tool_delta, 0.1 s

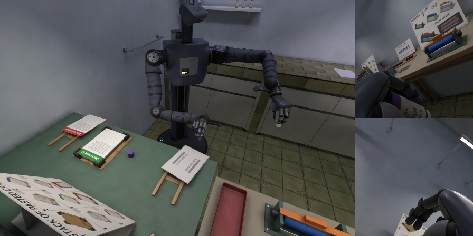R 124 624 645, -31 25 -92, -7 -97 -24, 22, tips 15 28 124, 23 65 126, 7 65 126, -10 40 66, -21 39 59. L 550 563 711, 4 90 -43, -9 44 90, 23, tips 15 -28 124, 24 -66 125, 6 -67 125, -10 -43 56, -22 -42 51. Base. Camera 1506, 0 61 79, 100 -1 0

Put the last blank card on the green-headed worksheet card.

R500472510484493502501t501500500r500500500l500500500 L500500500500500500485t501489497i499504499m500505498r500500500l500500500 B500500500
